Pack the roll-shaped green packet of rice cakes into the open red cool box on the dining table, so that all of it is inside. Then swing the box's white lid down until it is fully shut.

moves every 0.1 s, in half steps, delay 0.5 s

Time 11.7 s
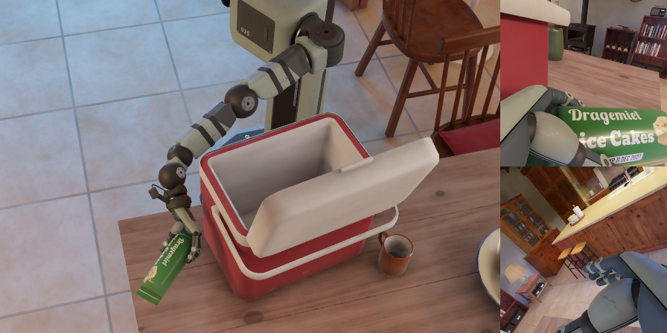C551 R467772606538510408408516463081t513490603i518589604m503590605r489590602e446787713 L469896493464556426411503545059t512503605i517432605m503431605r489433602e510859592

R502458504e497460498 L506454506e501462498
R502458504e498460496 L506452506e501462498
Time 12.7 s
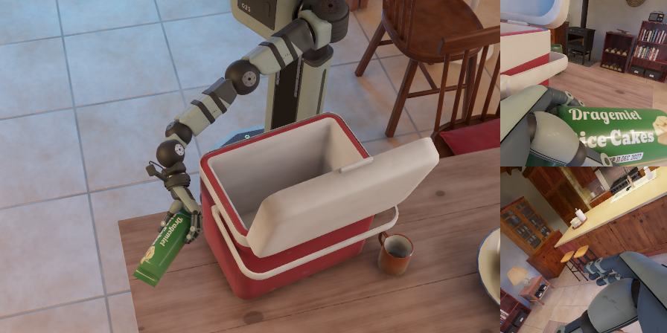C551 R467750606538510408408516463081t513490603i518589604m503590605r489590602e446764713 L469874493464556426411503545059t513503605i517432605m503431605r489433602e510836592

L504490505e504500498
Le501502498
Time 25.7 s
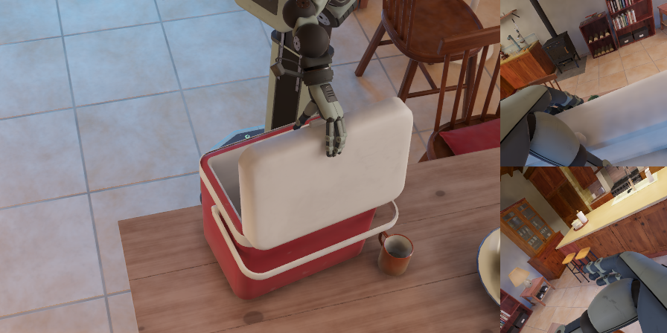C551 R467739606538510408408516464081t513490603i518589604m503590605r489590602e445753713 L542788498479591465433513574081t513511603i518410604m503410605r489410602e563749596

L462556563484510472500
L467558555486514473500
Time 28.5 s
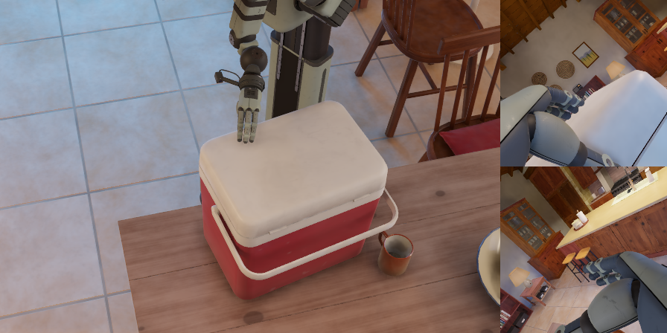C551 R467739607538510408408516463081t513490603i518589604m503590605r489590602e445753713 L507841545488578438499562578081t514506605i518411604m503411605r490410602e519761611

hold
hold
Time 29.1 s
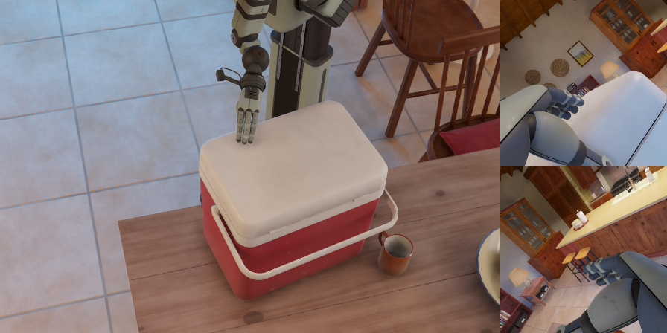C551 R467739606538510408408516463081t513490603i518589604m503590605r489590602e445753713 L507842545485579441499560580081t513510603i518411604m503410605r490410602e521760610

hold
L492482509501498505500
L480462518501494510500
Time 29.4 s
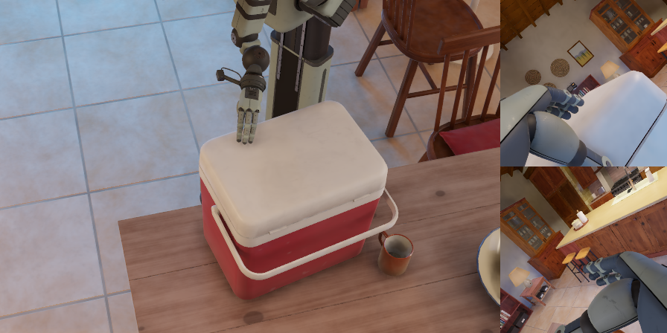C551 R467739606538510408408516463081t513490603i518589604m503590605r489590602e445753713 L507842545485579441499560580081t513510603i518411604m503410605r490410602e521760610

L471446525502490515500
L469438528503488518500
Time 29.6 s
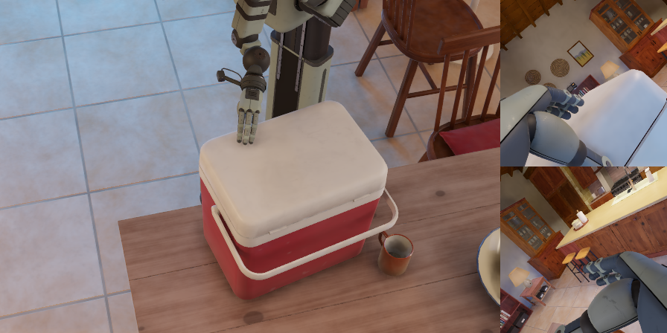C551 R467739606538510408408516463081t513490603i518589604m503590605r489590602e445753713 L507842545485579441499560580081t513510603i518411604m503410605r490410602e521760609

L473432533504488516500
L481434535502488515500
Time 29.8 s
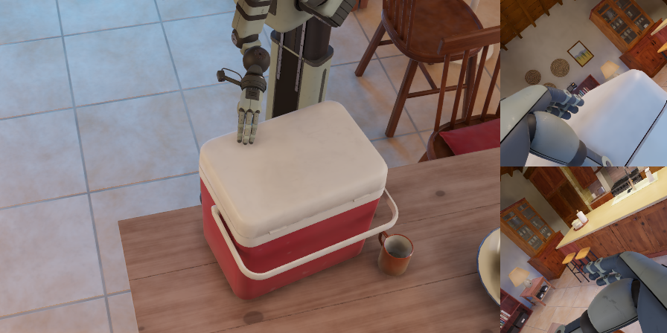C551 R467739606538510408408516463081t513490603i518589604m503590605r489590602e445753713 L507842545485579441498560580081t513510603i518411604m503410605r490410602e521760609

L491444534502490513500
L497460528501492510500
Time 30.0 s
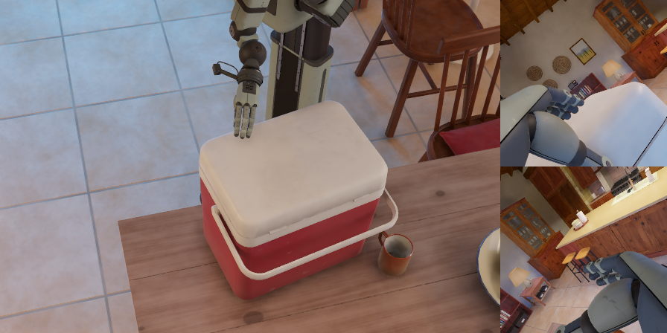C551 R467739606538510408408516463081t513490603i518589604m503590605r489590602e445753713 L503835548482579441491559581081t513510603i518411604m503410606r490410602e525755615

L501478517
hold
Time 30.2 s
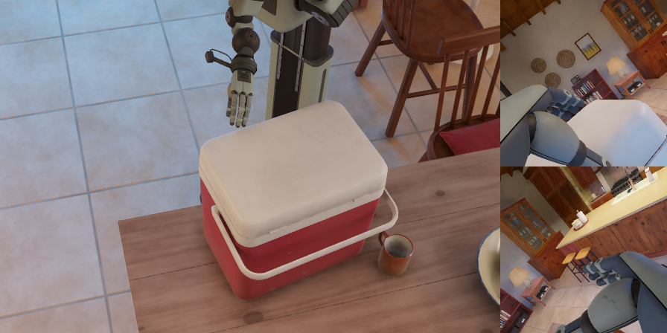C551 R467739607538510408408516463081t513490603i518589604m503590605r489590602e445753713 L501830551481578441486557581081t513510603i518411604m503410606r490410602e527752617

L502500501
hold
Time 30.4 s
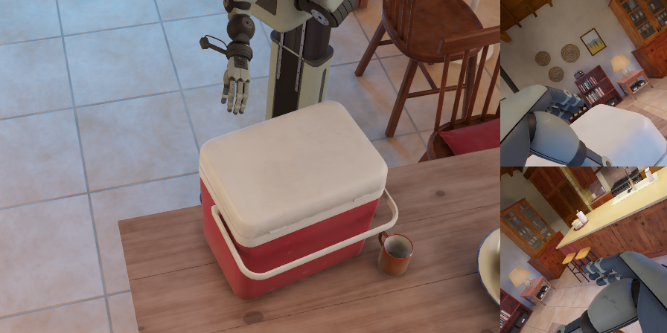C551 R467739607538510408408516463081t513490603i518589604m503590605r489590602e445753713 L499823555479578441479556580081t513510603i518411604m503410606r490410602e532748622

hold
hold
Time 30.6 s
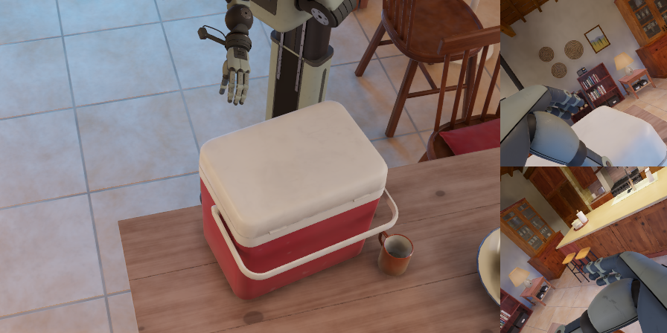C551 R467739607538510408408516463081t513490603i518589604m503590605r489590602e445753713 L498819557478577441475554580081t513510603i518411604m503410605r490410602e535746626

hold
hold
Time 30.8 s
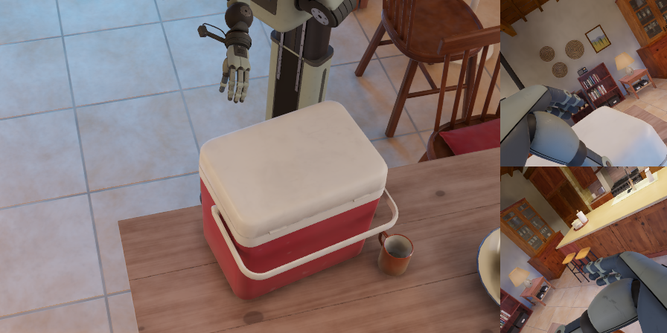C551 R467739607538510408408516463081t513490603i518589604m503590605r489590602e445753713 L498819558478577441475554580081t513510603i518411604m503410606r490410602e535746627

hold
hold
hold
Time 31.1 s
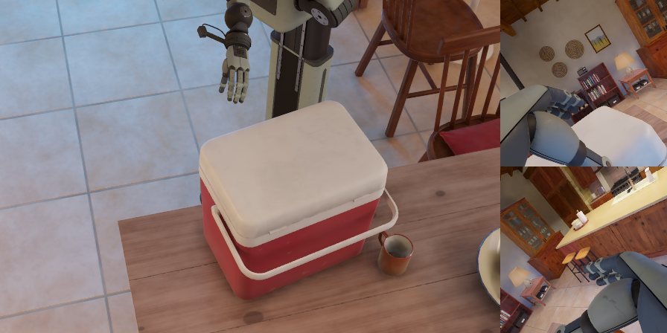C551 R467739606538510408408516463081t513490603i518589604m503590605r489590602e445753713 L498819557478577441475554580081t513510603i518411604m503410606r490410602e535746627

hold
hold
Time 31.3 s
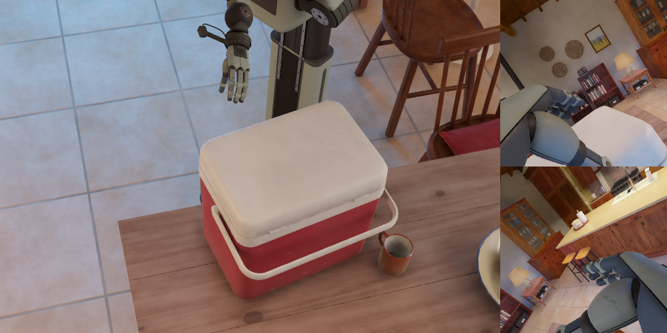C551 R467739606538510408408516463081t513490603i518589604m503590605r489590602e445753713 L498819558478577441475554580081t513510603i518411604m503410606r490410602e535746627

hold
hold
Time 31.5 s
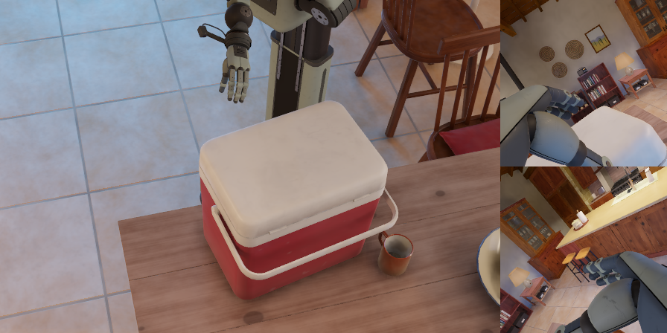C551 R467739606538510408408516463081t513490603i518589604m503590605r489590602e445753713 L498819558478577441475554580081t513510603i518411604m503410606r490410602e535746627

hold
hold
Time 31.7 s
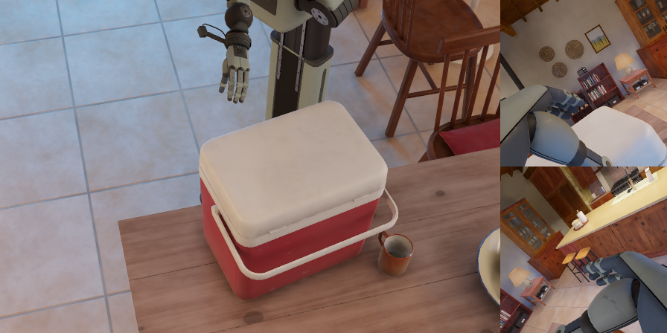C551 R467739606538510408408516463081t513490603i518589604m503590605r489590602e445753713 L498819558478577441475554580081t513510603i518411604m503410606r490410602e535746627

hold
hold
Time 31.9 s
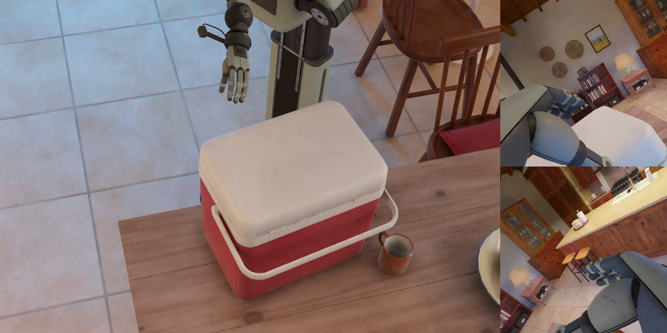C551 R467739606538510408408516463081t513490603i518589604m503590605r489590602e445753713 L498819558478577441475554580081t513510603i518411604m503410606r490410602e535746627

done
